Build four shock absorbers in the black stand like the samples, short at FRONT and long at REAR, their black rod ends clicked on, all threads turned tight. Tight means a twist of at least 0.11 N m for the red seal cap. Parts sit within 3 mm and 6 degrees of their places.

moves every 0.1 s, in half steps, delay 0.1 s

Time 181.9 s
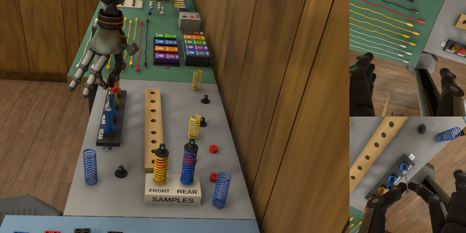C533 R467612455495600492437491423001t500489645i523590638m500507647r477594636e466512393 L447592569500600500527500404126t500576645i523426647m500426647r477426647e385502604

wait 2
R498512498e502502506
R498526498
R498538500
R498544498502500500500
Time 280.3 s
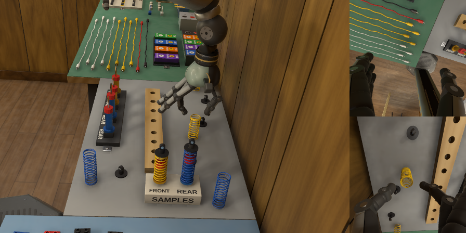C533 R527634462496600499401496486043t500469645i523602629m500530647r477600632e476533418 L447592569500600500527500404126t500576645i523426647m500426647r477426647e384502605

R498528498t500506500m500495500e502522510
R498516498t500506500m500495500e502516508
R498506498t500506500m500495500
R496504498t500506500m500495500
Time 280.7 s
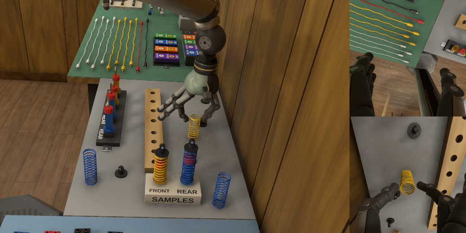C533 R527638462496600499401496486033t500474645i523602629m500525647r477600632e476536419 L447592569500600500527500404126t500576645i523426647m500426647r477426647e384502604

Rt500506500m500495500
R498500498t500506500m500495500
Rt500502499m500497499
R498496498t500504498i500497503m500493497r500500499
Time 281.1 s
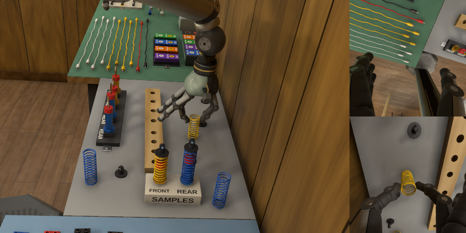C533 R527639462496600499401496486026t500478646i523602629m500522647r477600632e476537419 L447592569500600500527500404126t500576645i523426647m500426647r477426647e384502605

R496484500i500496504r500498502
R494466500t500506498i500494505m500492498r500497503
R488448505i500494505r500498502
R479434513i500494505r500498502
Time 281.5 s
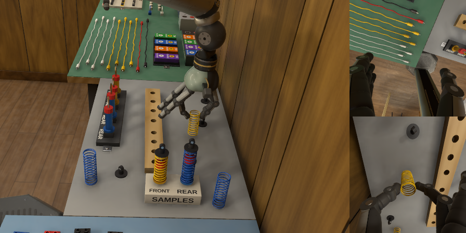C533 R526633462496600499401496486026t500478645i523597634m500521646r477596635e476533417 L447592569500600500527500404126t500576645i523426647m500426647r477426647e384502605

R459426528i500493505e490450500
R442426543e488446503
R426430555t500505499i500498502
R419438562i500497502
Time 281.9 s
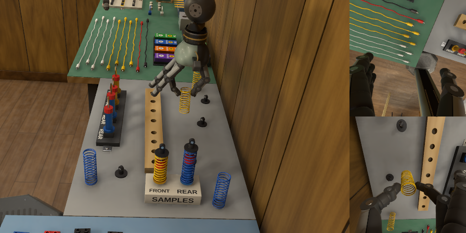C533 R517619469496600499401496486026t500478645i523591639m500521647r477593637e474524416 L447592569500600500527500404126t500576645i523426647m500426647r477426647e384502604

R413448564e489464521
R411456564i500499500r500501499e487462529
R409462566i500499500e484458539
R409468568e484466543
